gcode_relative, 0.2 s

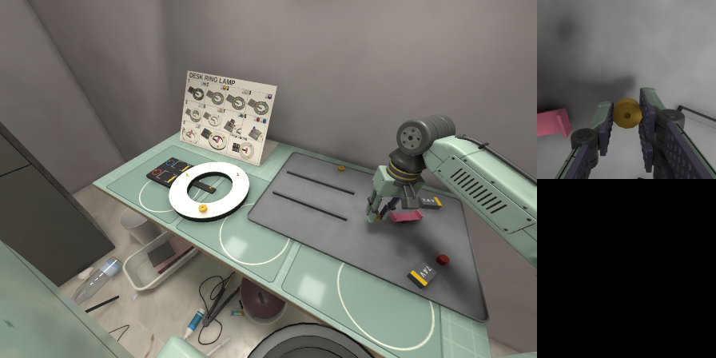R 674 -59 70, 0 0 -100, -40 92 0, 22. Base. Head 28 43. Camera 229 39 520, 64 35 -68, 47 -88 0

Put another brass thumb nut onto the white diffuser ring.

G91 G1 X-7.9 Y46.2 Z11.4 A0.0 B-0.1 C16.2 S12.6
